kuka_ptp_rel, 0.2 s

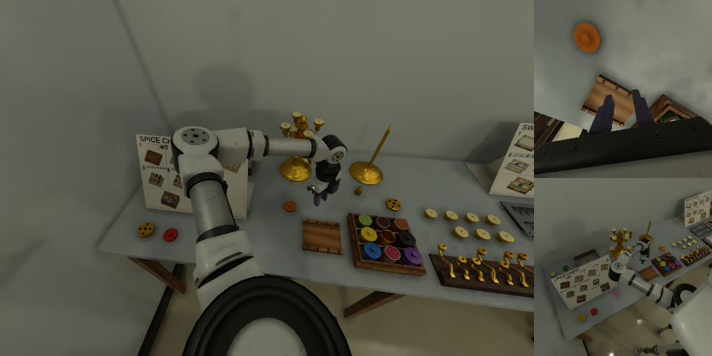R joints -30 97 103 108 83 74 67, 667 -193 112, -6 -5 -100, 61 -79 0, 30. Torso joints 686. Base. Head 0 48. Camera 249 0 696, 67 0 -74, 0 -100 0

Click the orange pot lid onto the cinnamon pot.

PTP_REL {A1 -4.86, A2 0.68, A3 0.87, A4 0.04, A5 1.36, A6 -0.34, A7 4.63}
